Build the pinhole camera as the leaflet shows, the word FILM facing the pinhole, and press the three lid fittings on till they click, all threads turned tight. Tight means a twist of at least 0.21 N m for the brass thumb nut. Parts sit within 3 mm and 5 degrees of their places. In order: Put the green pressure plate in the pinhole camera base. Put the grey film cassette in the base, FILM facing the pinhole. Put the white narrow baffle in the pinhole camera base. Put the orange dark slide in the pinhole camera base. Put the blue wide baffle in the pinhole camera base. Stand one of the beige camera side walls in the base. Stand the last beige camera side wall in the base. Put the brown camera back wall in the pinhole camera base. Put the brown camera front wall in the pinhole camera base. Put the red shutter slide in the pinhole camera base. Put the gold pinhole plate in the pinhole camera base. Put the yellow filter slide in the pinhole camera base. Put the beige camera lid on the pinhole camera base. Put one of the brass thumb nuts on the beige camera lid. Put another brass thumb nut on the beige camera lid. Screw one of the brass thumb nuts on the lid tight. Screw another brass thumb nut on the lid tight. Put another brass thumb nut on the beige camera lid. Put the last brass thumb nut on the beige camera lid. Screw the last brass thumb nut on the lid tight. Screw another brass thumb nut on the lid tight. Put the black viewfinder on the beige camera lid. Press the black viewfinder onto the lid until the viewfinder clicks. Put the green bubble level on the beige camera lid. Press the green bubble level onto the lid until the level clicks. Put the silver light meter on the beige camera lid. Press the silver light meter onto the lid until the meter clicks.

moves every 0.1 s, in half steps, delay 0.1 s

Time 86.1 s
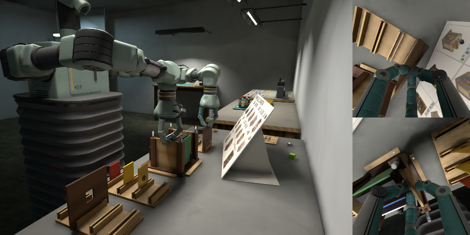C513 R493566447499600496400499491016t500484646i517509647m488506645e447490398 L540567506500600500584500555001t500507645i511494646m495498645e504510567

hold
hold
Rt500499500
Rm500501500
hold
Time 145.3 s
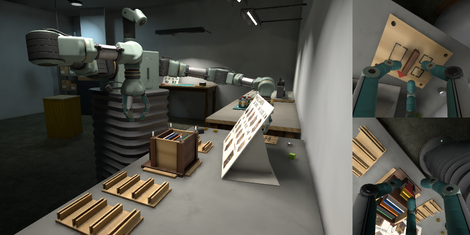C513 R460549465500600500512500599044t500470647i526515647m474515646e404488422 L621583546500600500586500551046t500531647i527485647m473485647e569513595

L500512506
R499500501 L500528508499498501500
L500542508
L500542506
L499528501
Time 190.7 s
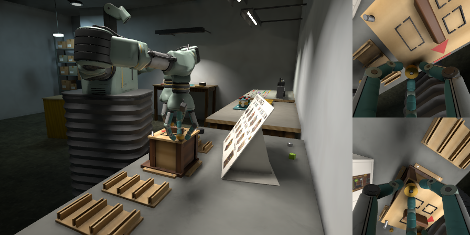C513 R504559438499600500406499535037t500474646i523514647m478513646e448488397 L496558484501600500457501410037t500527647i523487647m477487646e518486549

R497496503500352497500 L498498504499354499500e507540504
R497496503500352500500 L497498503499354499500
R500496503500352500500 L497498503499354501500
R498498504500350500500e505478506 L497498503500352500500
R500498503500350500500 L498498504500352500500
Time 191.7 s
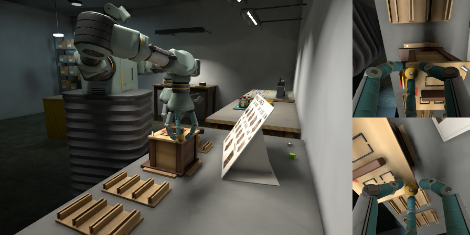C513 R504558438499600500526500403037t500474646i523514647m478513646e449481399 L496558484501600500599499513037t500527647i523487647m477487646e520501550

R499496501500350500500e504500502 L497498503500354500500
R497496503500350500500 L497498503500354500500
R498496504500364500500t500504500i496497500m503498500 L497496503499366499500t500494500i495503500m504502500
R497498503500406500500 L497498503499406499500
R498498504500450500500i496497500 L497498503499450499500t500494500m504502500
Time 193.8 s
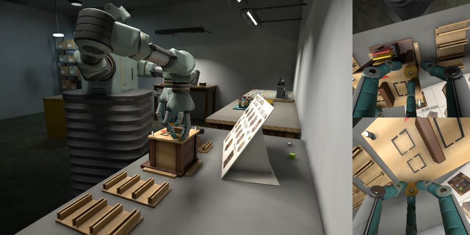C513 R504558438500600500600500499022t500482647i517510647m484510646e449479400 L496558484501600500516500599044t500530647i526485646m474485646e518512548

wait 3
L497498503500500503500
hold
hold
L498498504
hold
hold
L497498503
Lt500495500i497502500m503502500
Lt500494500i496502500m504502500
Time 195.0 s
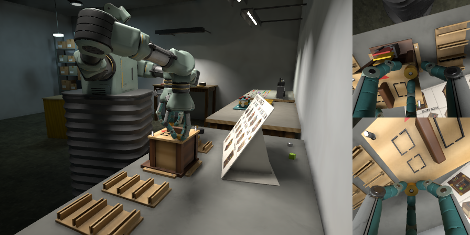C513 R504558438500600500600500499022t500482647i517510647m484510646e449479400 L496558484500600500516500599044t500530647i526485646m474485646e518513549

Lt500494500i496502500m504502500
Lt500494500i496502500m504502500
Lt500494500i496502500m504502500
Lt500494500i496502500m504502500
Lt500494500i496502500m504503500
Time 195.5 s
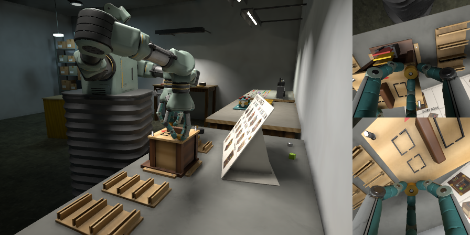C513 R504558438500600500600500499022t500482647i517510647m484510646e449479400 L495558484500600500516500599031t500521647i521488647m479488646e518513549

Lt500494500i496503500m504503500
Lt500499499i496503500m500501500
Lt500497498i498501499m502502499
Lt500493496i493504496m508505496
Lt500490496i491505495m511507495
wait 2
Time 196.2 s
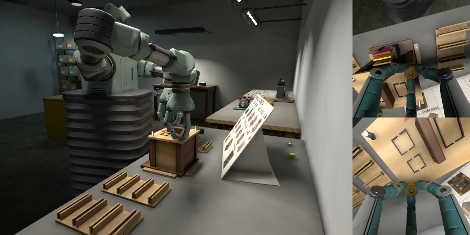C513 R504558438500600500600500499022t500482647i517509647m484510646e449479400 L495558484500600500516500599022t500517647i517490646m482489646e518513549

R497496503500548500500 L499496501500548500500
R497496503500596500500 L499498501500596500500
R497496503500636500500 L499498501500636500500e506464503
R499496501500646500500t501508496i488495495m509495496 L499498501499644501500
R499496501500648500500 L497498503499646501500t500490496i491506496m512506495
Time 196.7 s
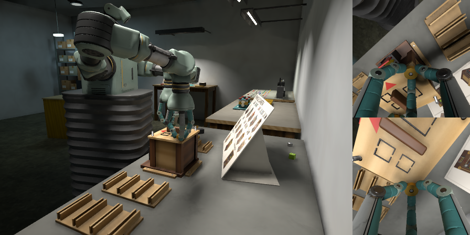C513 R504558438500600500586501449022t500482647i517509647m484510646e449481399 L496558484500600501564500577022t500517647i516490646m482490646e519509549

R499496501500650500500t501510496i487494494m510494495 L497498503499648501500t500489495i490507495m513506494
R497498503500650500500t501511495i485493493m512493494e500514497 L496498501499648499500t500488495i488507494m515507493
R497496503500650500500t501512494i484492492m513492493 L496498501500648500500i489507494
R497496503500648500500t501512494 L494498503500648500500
R496496501499648501500 L494496503499648501500
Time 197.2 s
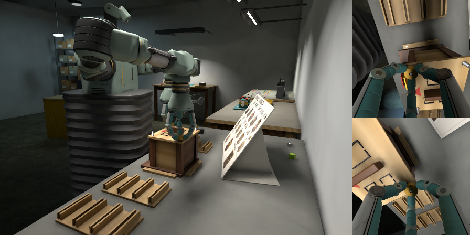C513 R505558438500600501494501400022t500482646i517509647m484510647e448484398 L496558484500600500598500480021t500517647i516491646m482490646e520500550

R497496500499648501500t501512495 L493498504499648501500
R497496503500650500500 L494498505499648501500e499470501
R497496503500650500500 L494498505500648500500e496476496
R497496503500650500500 L494498505500648500500
R497496503500648500500 L496498507500648500500
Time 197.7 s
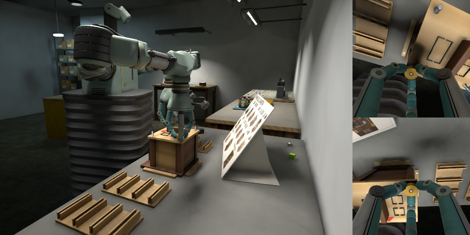C513 R504559438500600501409500459021t500482647i516509647m484509646e448488397 L496558483500600499529499404021t500517647i516491646m482491646e519492550

R497496503500648500500e501516499 L496498507500648500500
R497496503500648500500 L496498507500648500500
R497496503500650500500 L497498508501648499500
R499496501499650501500 L497498508500648500500
R499496501499650501500e507516502 L497498508501648499500
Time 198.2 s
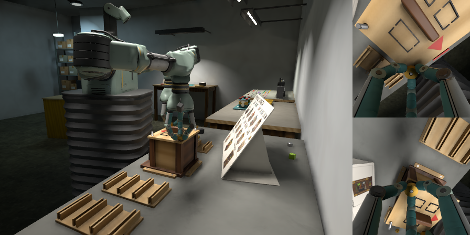C513 R504559438500600501415500552021t500482647i516510647m483510647e447492397 L496558483500600499437499423021t500517647i516491646m482491646e518485549

R500496503500648500500 L498498507500648500500
R500496503500648500500 L500498508500648500500e495488494
R500496503500648500500 L501498507500648500500
R500496503500648500500 L500498506500648500500
R500496503500648500500e500514500 L501498504500648500500
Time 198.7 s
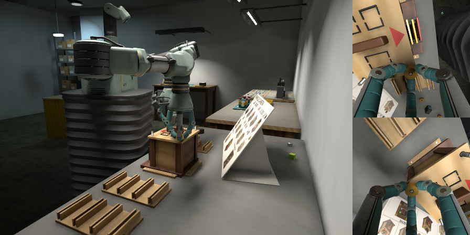C513 R504559438500600500518500598021t500483646i517510647m484511647e448496397 L495558484499600500405499530021t500516647i517491646m483490646e517481548

R500496503500642500500t500508497i488494495m511493495 L501498504500640500500t500491496i490505496m510506495
R499496501500604500500t500503499i496498499m504498499 L501498504499602499500t500497499i497502499m503502499
R499496501500560500500t500499500i500501500m499500500 L501498504499558499500t500501500i501500500m500499500
Rt500498500i501501500m498501500 Lt500502500i502499500m499499500
Rt500497499i502502499m496501499 Lt500503500i503499500m498498500
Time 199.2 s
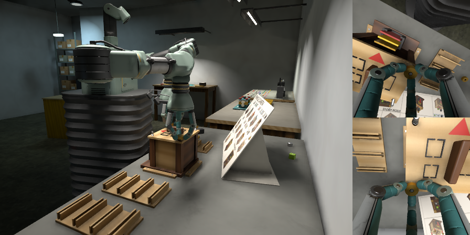C513 R504558438500600501582500557025t500481647i519511648m483511647e448498397 L495558484500600500453500588024t500518647i518490647m482489647e516478548

Rt500496499i503502499m496502499 Lt500504500i503498500m496498500
Rt500494500i505503499m495502500 L499498501500500500500t500509499i506496500m495497500
Ri503502499 Lt500507499m497499500
Ri502501500 Li502498500
Lt500501500i499500500
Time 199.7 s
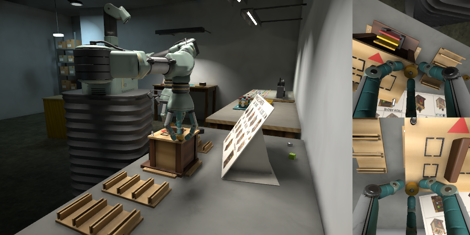C513 R504559438500600501583500556036t500475647i523513646m478513646e447499396 L496559484500600500454500589038t500527647i524487647m477486647e516478548

Rt500499500
R500498503500474500500 L497496503500474500500t500499500
R500498503499428499500 L497496503500428500500
R500498503499384499500 L497498503501386499500
R497496503499360499500 L498498504501362499500
R497496503500354500500 L498498504501354499500e507524502
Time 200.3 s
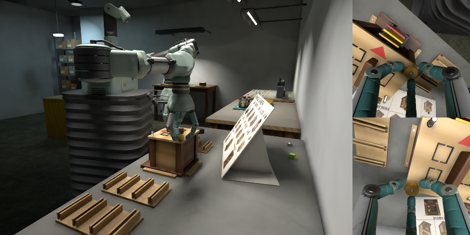C513 R504559438500600500561500580037t500474647i523514647m477513647e448498397 L496558484500600500429500570037t500526646i523487646m477487647e516478548

R497496503500352500500 L498498504500352500500
R497496503500352500500 L497498503500352500500
R500496503499352499500 L498498504500352500500
R498496504499352499500e507480504 L497498503500352500500
R497496503499352499500 L497496503500352500500
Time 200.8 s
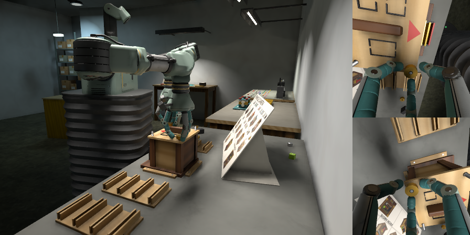C513 R504559438500600501459499591037t500474647i523514647m477513647e447494397 L495559484499600500404500471037t500526646i523487646m477487647e517483549

R497496503500350500500 L497496503501354499500e506530500
R499498501500350500500 L497498503501354499500
R499498501500350500500e504480504 L499498501501354499500
R500496503499352499500 L499498501499352499500
R498496504499352499500 L497498503500352500500
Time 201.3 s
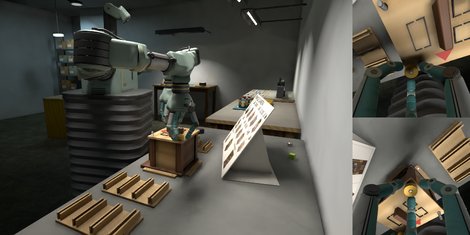C513 R504559438500600501400500505037t500474647i523514647m477513647e448490397 L495558484499600500480500402037t500526646i523487646m477487647e519488549

R498496504499352499500 L496498504500352500500
R497496503500352500500 L498496504501352499500
R497496503500352500500 L499496501501352499500
R499496501500352500500 L499498501501352499500e501544499
R499498501500352500500 L497498503500354500500
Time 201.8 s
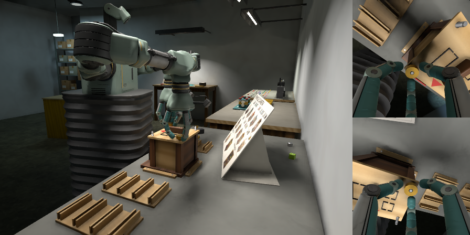C513 R504558438500600500448500414037t500474647i523514647m477513647e448486398 L496558484500600500577500437037t500526646i523487646m477487647e520494550

R499496501500350500500 L497498503500354500500
R497498503500350500500e507480507 L498498504500354500500
R497496503499350499500 L497498503500352500500
R497496503500352500500 L497498503501352499500
R498496504500352500500 L497496503501352499500
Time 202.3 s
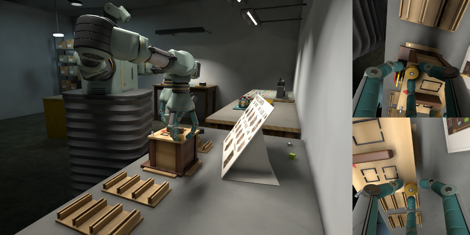C513 R504558438500600500552501415037t500474647i523514647m477513647e448482399 L495558484499600500593501538037t500526646i523487646m477487647e520504550

R500496503500352500500 L497498503500354500500
R499498501500376500500t500505500i495497500m504497500 L497498503500378500500t500495500i496502500m504503500
R499496501500420500500 L498498504500420500500
R497496503500462500500t500505500m504497500 L499496501500462500500t500495500i496502500m504503500
Rt500505500i495497500m504497500 Lt500495500i496502500m505502500
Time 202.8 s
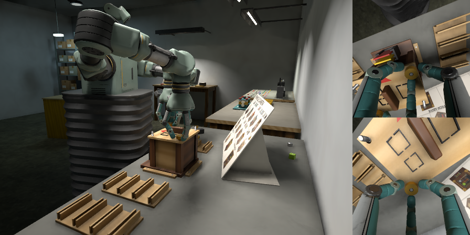C513 R504558438500600500600501494031t500477647i521512647m480512647e449480399 L495558484500600500523500597031t500523646i521488647m480488647e519511549

Rt500505500i495497500m504498500 Lt500495500i496502500m500500499
Rt500501500i499500500m505498500 Lt500495500i496502500m500500499
Ri500500499m505498500 Lt500501500i498501500
Rt500505498i494496497m504498498 Lt500496498i495503498m508504498
R499498501500526500500t500509496i489493495m508495495 L500498503500526500500t500493496i492506495m512507495
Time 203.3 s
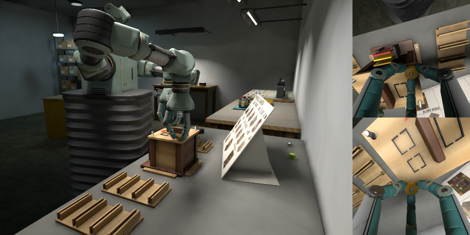C513 R504558438500600500600500499025t500479647i519511647m484509648e449479399 L495558484500600500517500599025t500519647i517490647m480488646e519512549

R498498504500572500500t500510496i487492494m509494494 L498498504500572500500t500492496i491506495e501486499
R498498504500616500500 L498498504500616500500m510506496
R497496503500640500500i488494495e501510499 L498498504499640499500t500493497
R499496501500646500500 L497498503499646499500
R499496501500648500500t500510496m509494495 L497498503500646500500
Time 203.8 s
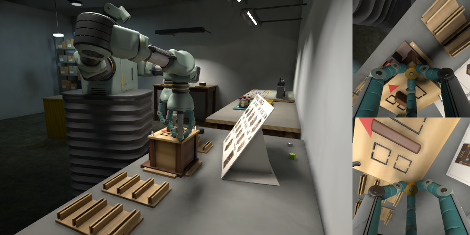C513 R504558438500600501580501440022t500481647i518510647m485509646e448481399 L495559484500600500573500569022t500518646i516490646m482490646e519508549

R499498501500650500500t500511496i486493494m511493495 L497498503500646500500t500492497m511505496
R499496501500650500500t500512495i485493493m512493494 L497498503500648500500
R499498501499650501500m513492493 L497498503499648501500t500491496m512505495
R499498501499648501500 L497498503499648501500t500489495i490506495m513505494
R499498501499648501500 L497498503500648500500t500488495i489507494m514506494e497470497
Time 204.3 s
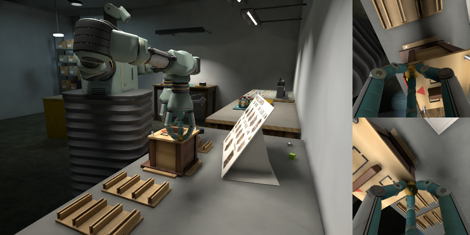C513 R504558438500600501483501401022t500481647i517509647m484508646e448485398 L496559484500600500595500468022t500519646i516491646m482491646e520498550

R499496501500648500500i486492493 L494498503500648500500
R499496501499650499500e501512499 L494498503500648500500
R499496501499650499500 L496498504500648500500i488507494
R499496501499650501500 L496498504500648500500
R499498501500648500500 L496498504500648500500
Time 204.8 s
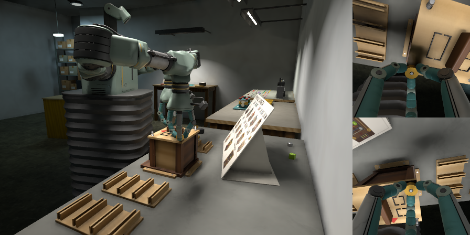C513 R504558438500600500405500469022t500481647i516509647m483508646e448488397 L496559484500600500517500401021t500519647i516492646m484491646e519491550

R499498501500648500500 L494498505500648500500
R499498501500648500500 L494498505500648500500m511507494
R499496501500650500500e501514499 L494498505500648500500
R499496501500650500500 L496498504501648501500e495486494
R499496501499650501500 L494498505501648501500
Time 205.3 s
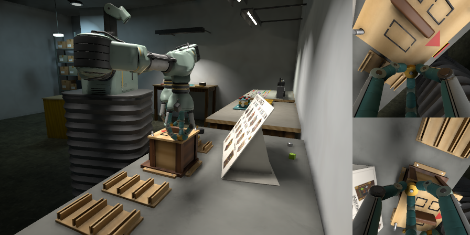C513 R504559438500600501428500570021t500482647i516510647m483509647e447492397 L496559484500600500421500439021t500518646i517491646m484490646e518484549

R497498503500648500500 L496498507500648500500i486507493m510509494
R499498501500648500500 L496498507500648500500
R497496503500648500500m515491492 L497498506500648500500
R499496501500650500500 L497498506500648500500
R499498501500650500500e504520502 L497498506500648500500
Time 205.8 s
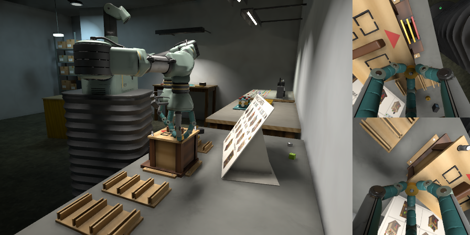C513 R504559438500600500517500598022t500482646i517510647m484509647e448496397 L495559484500600500405500531022t500517646i517490646m483490646e516479548

R499498501500624500500t500506498i492496497m507495497 L498498507500624500500t500495498i493505497m506505497
R499496501500580500500t500501500i499500500m499500500 L497498506500580500500t500501500i500501500m501500500
R499498501500538500500t500499500i501501500m498501500 L498498504500538500500t500502500i502500500m499499500
Rt500497500i501501500m497501500 Lt500503500i503499500m498499500
Rt500496499i502502499m496501500 Lt500504500i503499500m498498500
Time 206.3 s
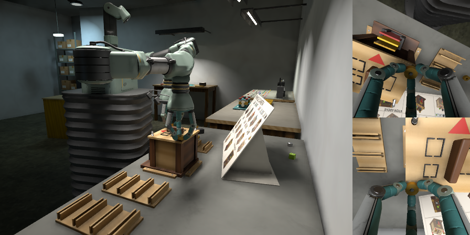C513 R504558438500600500582500557025t500481647i519511648m483510647e447499397 L495559484500600500454500589025t500519646i517489647m482489647e516477548

Rt500493499i504503499m494503500 L498498504t500506500i505497500m495497500
Rt500495500i504503499 Lt500506500i504498500m496498500
Ri503501500m497502500 Lt500504500m498499500
R497496503500490500500i501500500 L499498501500492500500
R498496504500448500500 L499498501500460500500
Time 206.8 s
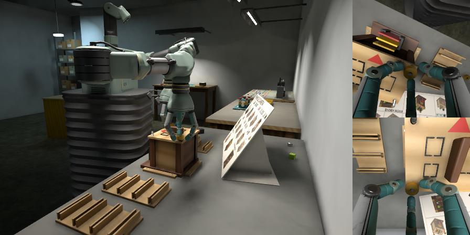C513 R504559438500600500583500556037t500474647i524514647m477513647e447499396 L495559484500600500456500590037t500526646i523487647m477486647e516477548

R498496504500400500500 L499498501500434500500t500495500i495503500m505503500
R498496504500366500500 L497498503500438500500e503516500
R498496504499354499500e501474501 L498498504500462500500t500495500m505503500
R497498503499352499500 L498498504500484500500t500495500i495503500m505503500
R497496503499352499500 Lt500495500i495503500m501501500
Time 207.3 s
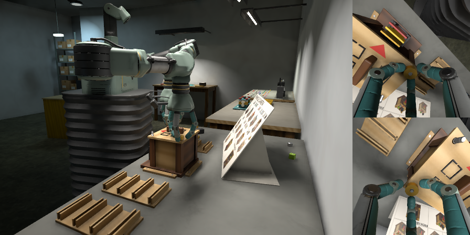C513 R504559438500600500520500598037t500474647i524513647m477513647e448497397 L495559484500600500429500570027t500521646i519489647m482489647e516478548

R497496503500352500500 Lt500495500i499500499
R497496503500352500500 L497498503t500499500i497501499m503502499
R500496503500350500500 Lt500489494i483510490m518511490
R500496503500350500500 Lt500479488i470518480m530518480
R500498503500352500500 Lt500479488i471517480
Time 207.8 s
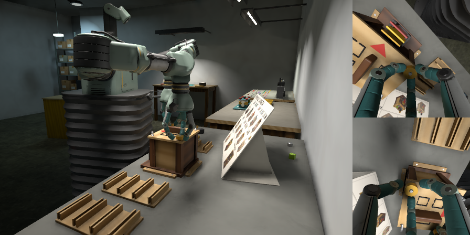C513 R504559438500600501423499563037t500474647i524513647m477513647e447492397 L495559484500600500428500569021t500517646i517490647m483491647e516479548

R497498503499352499500e503480503 Lt500481490i473515482m526514483
R497496503499352499500
R497496503499350499500 Li473515482m526513483
R497496503500352500500
R497498503500352500500
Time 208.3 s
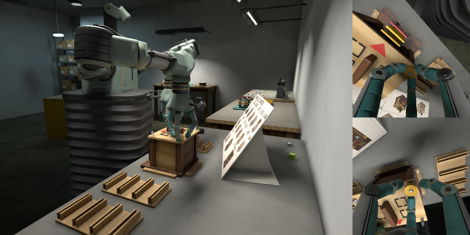C513 R505559438500600500408500461037t500474647i524513647m477513647e448488397 L495559484500600500428500569020t500516646i517491647m484491646e516479548

R497496503500352500500
R499496501500352500500e504480504
R497496503500352500500
R497496503500352500500 Lt500480489i471517481m528513482
R497498503500350500500 Lt500477486i469518477m531515478
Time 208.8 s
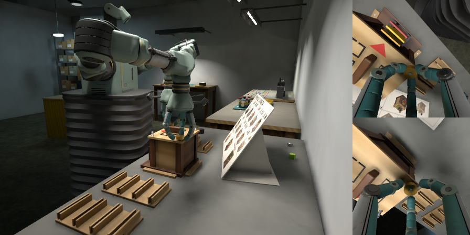C513 R504559438499600500491500400037t500474647i524513647m477513647e448485398 L495559484500600500428500569020t500516646i517491647m484491646e516479548

R497498503500350500500 Lt500479488i470517479m530514480
R499498501500352500500 Lt500478486i469518477m531514478
R500496503501352499500e505480506 Lt500475485i466520474m534516475
R499496501501352499500 Lt500474484i465521472m535517473
R497496503500362500500t500506500i495498500m504497500
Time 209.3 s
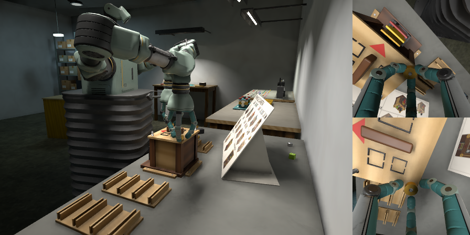C513 R504559438500600500584501446037t500474647i524513647m477513647e449482399 L495559484500600500428500569019t500516645i517490647m484491646e516479548

R497498503499402499500
R497498503499444499500t500506500i495497500m505497500 Lt500480488i470518479m530513480
Rt500506500i495497500m505497500
Rt500501500i495497500m505498500 Lt500477486i467519475m533515476
Ri499499500m505498500 Lt500474484i464521471m536517473
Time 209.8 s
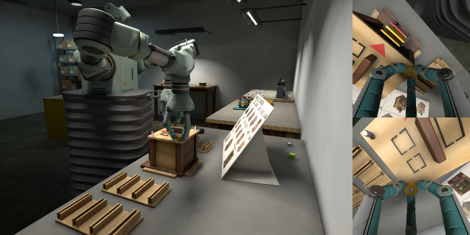C513 R504559438500600500600500499025t500480647i518511647m483510647e449479399 L495559484500600500428500569020t500516645i517490647m484491646e516479548

Rt500504499i497498499m502499499
Rt500516493i483490491m515491491 Lm536516473
R497498503500512500500t500525487i472484481m525485482
R499496501500552500500
R500496503500596500500t500522488
R500496503500630500500i473486483
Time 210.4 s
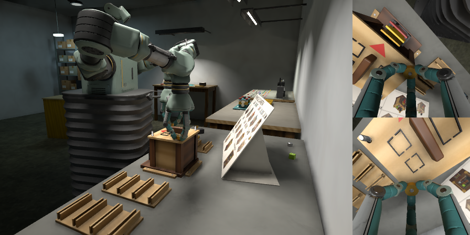C513 R504559438500600500599500484020t500482647i517509646m485509646e449480399 L495559484500600500428500569019t500516645i517491646m485491646e516479548

R499496501500642500500t500523487i472486481m525484482 Lt500477487i468519476m533514477
R499496501500644500500t500525486i470486480m527483480e501512499 Lt500481490i472517481m529511482
R499496501500644500500t500527484i467484476m529481477 Lt500481489i471517480
R499496501500644500500t500529482i464483473m532479473 Lt500482490i472516481m527511483
R499496501500646500500
